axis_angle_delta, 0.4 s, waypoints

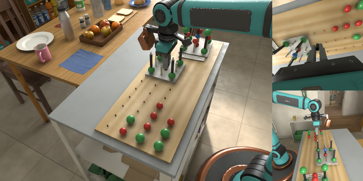R 538 -145 164, 0 0 -100, 0 100 0, 12. Camera 288 502 689, 39 -61 -69, -88 -47 -7

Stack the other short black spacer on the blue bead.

position: 5.6 -13.8 2.1; rotation: -0.95 0.30 -0.10 0.2; gripper: 0.0
